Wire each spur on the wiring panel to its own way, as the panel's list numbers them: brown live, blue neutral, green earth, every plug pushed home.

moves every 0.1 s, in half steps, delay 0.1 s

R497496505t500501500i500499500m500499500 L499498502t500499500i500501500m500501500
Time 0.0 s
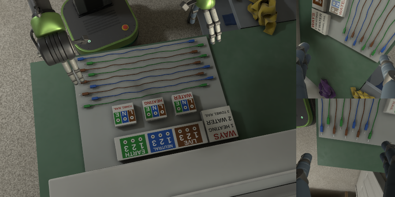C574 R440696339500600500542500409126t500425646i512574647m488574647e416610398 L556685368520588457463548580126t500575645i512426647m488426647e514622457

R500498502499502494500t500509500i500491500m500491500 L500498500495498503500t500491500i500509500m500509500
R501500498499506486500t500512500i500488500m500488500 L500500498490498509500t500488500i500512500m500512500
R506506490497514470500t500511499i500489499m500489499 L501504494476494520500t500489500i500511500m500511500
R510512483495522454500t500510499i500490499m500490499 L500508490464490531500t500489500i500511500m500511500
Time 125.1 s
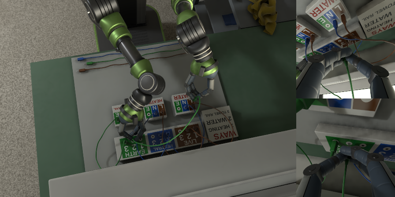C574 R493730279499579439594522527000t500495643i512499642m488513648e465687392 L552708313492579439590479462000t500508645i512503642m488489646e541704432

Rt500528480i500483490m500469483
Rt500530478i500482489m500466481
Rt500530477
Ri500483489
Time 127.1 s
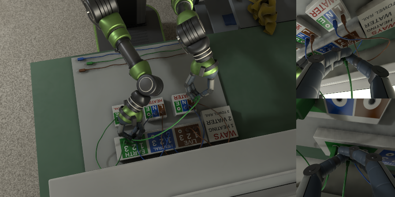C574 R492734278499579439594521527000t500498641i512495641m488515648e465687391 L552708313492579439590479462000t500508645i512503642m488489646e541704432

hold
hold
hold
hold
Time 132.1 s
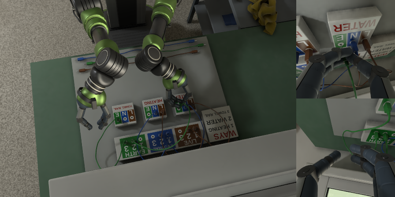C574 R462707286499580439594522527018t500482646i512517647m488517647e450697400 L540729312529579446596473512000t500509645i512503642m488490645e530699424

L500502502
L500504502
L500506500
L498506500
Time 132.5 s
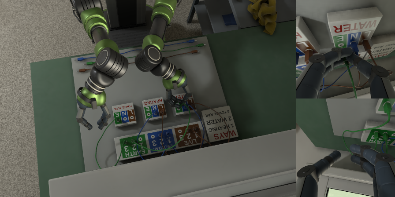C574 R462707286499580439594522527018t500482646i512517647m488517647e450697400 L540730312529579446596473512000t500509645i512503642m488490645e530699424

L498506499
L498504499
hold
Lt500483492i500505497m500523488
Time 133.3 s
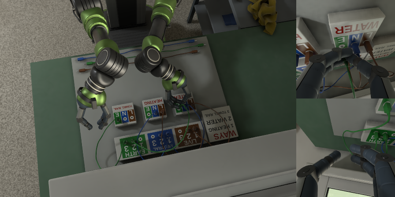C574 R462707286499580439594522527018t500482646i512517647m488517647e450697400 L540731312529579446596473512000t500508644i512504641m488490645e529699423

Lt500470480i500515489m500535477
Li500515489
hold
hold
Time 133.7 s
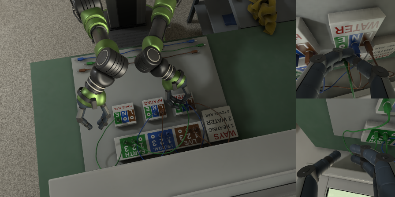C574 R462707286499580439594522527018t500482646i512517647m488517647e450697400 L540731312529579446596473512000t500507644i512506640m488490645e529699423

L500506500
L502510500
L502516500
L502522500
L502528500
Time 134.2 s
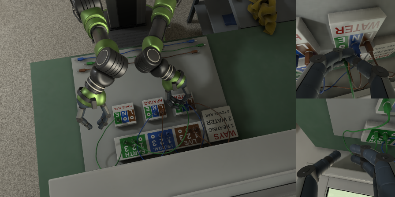C574 R462706286499579439594522527018t500482646i512517647m488517647e450697400 L540731312529579445596473512000t500507644i512506640m488490645e529699423

L502530500
L502532501
L505534503t500467476i500514490m500530484
L505534503
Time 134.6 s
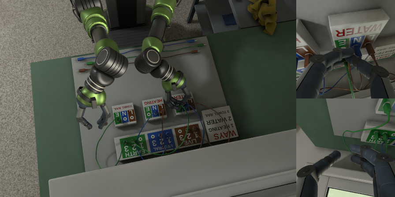C574 R462706287499579439594522527018t500482646i512517647m488517647e450697400 L540733311529578444596473512000t500507643i512506640m488490645e530699423

hold
L503518503
L503508503
L502506501
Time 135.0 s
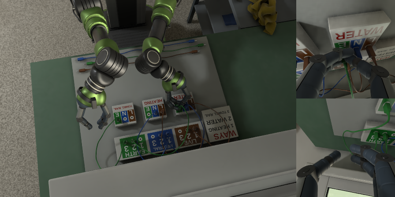C574 R462706286499579439594522527018t500482646i512517647m488517647e450697400 L540734311529578444596474512000t500506642i512506640m488488646e530699424

hold
hold
hold
hold
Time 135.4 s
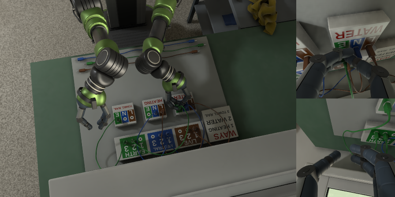C574 R462706286499579439594522527018t500482646i512517647m488517647e450697400 L540734311528578445596474512000t500505642i512506640m488488646e530699423

L501504504t500474483i500512493m500527487
L499500504t500489494i500505497m500511496
L499498504t500501500i500499500m500499500
L499498504t500502500i500498500m500498500
L497494507i500498500m500498500
L496490507t500498500i500500499m500501500
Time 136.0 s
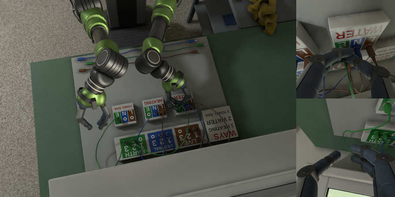C574 R462707286499580439594522527018t500482646i512517647m488517647e450697400 L540734312528579446596474512000t500509643i512504640m488485647e530699424

L496486509t500502500i500494501m500497499
L494480512t500506501i500486504m500496499
L493472514502500500500t500508501i500483505
R499498504 L491462516504502499500t500507502i500486505m500500501
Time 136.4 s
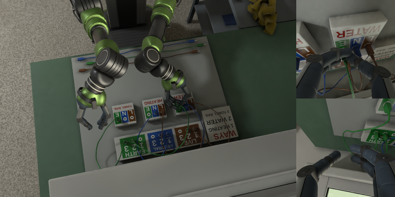C574 R462706286499580439594522527018t500482646i512517647m488517647e450697400 L539732313529579446596473512006t500512644i512496642m488483646e529700424

R497500513508494506500 L490446521512508497500i500492503
R492502527516486515500 L491430525521514495500i500495502m500502500
R487504542524474523500 L493416530533524490500
R482504555532466532500 L496412536544530488500
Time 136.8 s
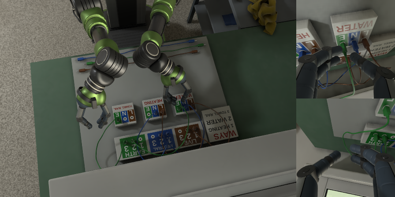C574 R462707288498581442593523530018t500482646i512517647m488517647e450698400 L538725315528581449596472507016t500517645i512485646m488483647e529700425

R480506564537460537500 L505426546552536484500
R479508569540458538500 L515442554556540483500
R477508571542456540500 L523462563555542481500
R477508571542456542500 L526474570555544481500
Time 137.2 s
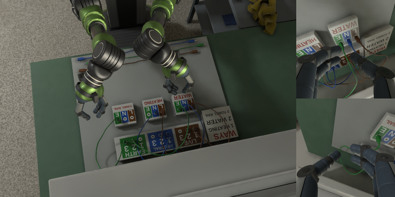C574 R458708298492591459577532555018t500482646i512517647m488517647e448700405 L538712323527591468591466478016t500517645i512484647m488484646e529699423

R478510573542456542500 L529482573555544481500
R478510573542456542500 L529484573557544481500
R478510573542456542500 L529486573557544481500
R478512573542454542500 L529490573557544479500
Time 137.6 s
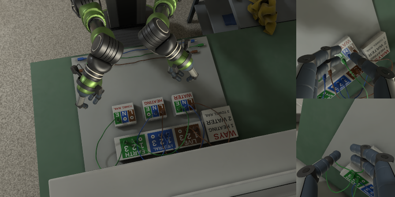C574 R455710310479595477554531578018t500482646i512517647m488517647e448702409 L543710334531594490579468448016t500517645i512484647m488484646e531700425

R478516575540454542500 L529494573555544479500
R477520577539452542500 L528502576553546480500
R477524579537452543500 L528516578552548478500
R478528581537452543500 L529526580550550478500
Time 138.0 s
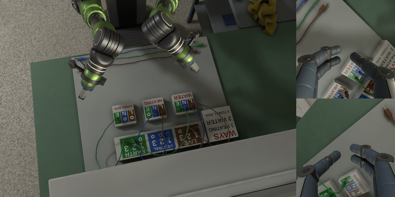C574 R451712320464593489530523593018t500482646i512517647m488517647e447704413 L547709345540591506563478426016t500517645i512484647m488484646e532702429

R476530584535450543500 L529536580548550477500
R476532584535450543500 L529542582548550477500
R476532584534450541500 L529546582548550477500
R476532584534450541500 L529546582546550477500
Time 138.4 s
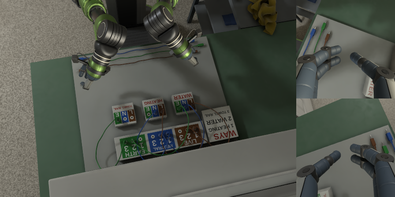C574 R447717333445583494500507600018t500482646i512517647m488517647e443708424 L552714357554582517538494408016t500517645i512484647m488484646e534706439

R476534582534452541500 L528548578546550477500
R477538577534454539500 L525552574544548478500
R480546564529458536500 L520558561539544481500
R485554551526462531500 L515562548533538482500
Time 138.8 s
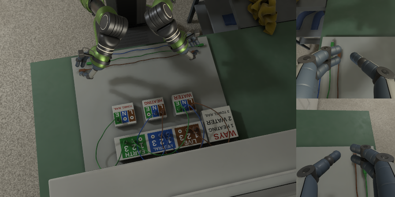C574 R443723347428569491472483595018t500482646i512517647m488517647e436710440 L557722371571568519510517402016t500517645i512484647m488484646e539710457

R491558533520470524500 L511562530525528486500
R496554519514478517500 L506558517518522490500
R498542509509486510500 L502544508
R499528504 L499528504505508497500
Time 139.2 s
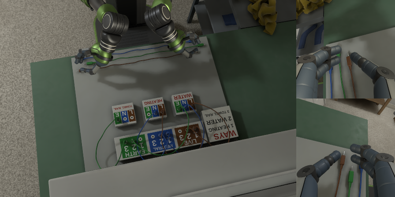C574 R441730352422561486461470587018t500482646i512517647m488517647e433710445 L559730375578560517497530405016t500517645i512484647m488484646e540710463

L499512502502504500500
hold
L500502502
R500500502500500500500
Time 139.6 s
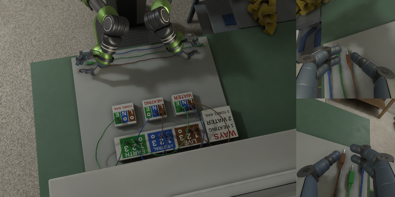C574 R441734352421559485459467585018t500482646i512517647m488517647e432710447 L559734375579559515494532405016t500517645i512484647m488484646e541710465

hold
hold
R500512502 L500512500
R500526502500498502500 L500526500502500500500
R500534502 L500532500
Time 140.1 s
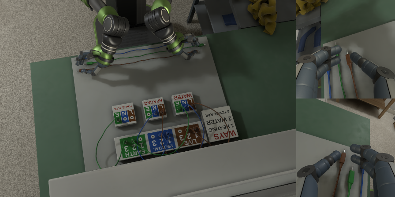C574 R441735352421559485459467585018t500482646i512517647m488517647e432710447 L559735375579559515494532406016t500517645i512484647m488484646e541710465

R500532502 L500532500
R500526502 L500526502
R500520502 L500520502
R500514500 L500514502
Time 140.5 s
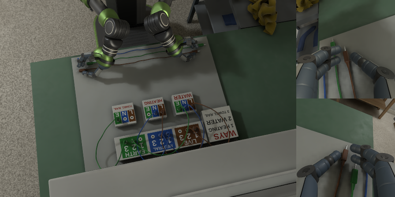C574 R441739352420558484459467585018t500482646i512517647m488517647e431710447 L559739375579559516494533406016t500517645i512484647m488484646e541710465

R500508500 L500510502
hold
R499506502t500499500
Lt500502501
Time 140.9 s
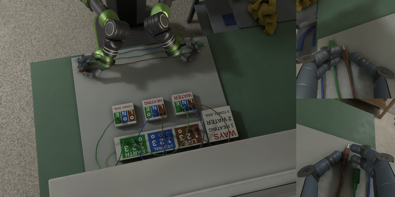C574 R441741351420558484459467585016t500484645i512517647m488517647e431710447 L559741375580559515494533406015t500516645i512484647m488484646e541710465

Rt500504500i500495500m500495500 Lt500498501i500504500m500504500
Rm500494500 Lt500497501i500505500
Ri500494500m500494500 Lt500497501i500505500m500505500
Rt500505500i500494499m500494499 Lt500496500i500505500m500505500
Rt500505500i500494499m500493499 Lt500495500i500505500m500505500
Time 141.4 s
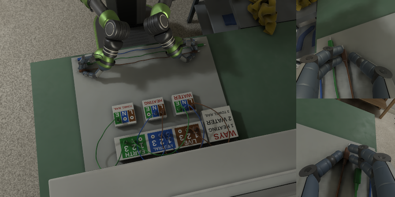C574 R442741351420558484458467585008t500487645i512511647m488512647e431710447 L559741375580559515494532406008t500514646i512488647m488488647e541710465

Rt500499500i500495500m500499500 Lt500495500i500505500m500505500
Ri500496500 Lt500499500i500503500m500501500
Rt500509496i500496498m500493497 Lt500485492i500510495m500511495
Rt500525488i500486492m500482492 Lt500471482i500520488m500522488
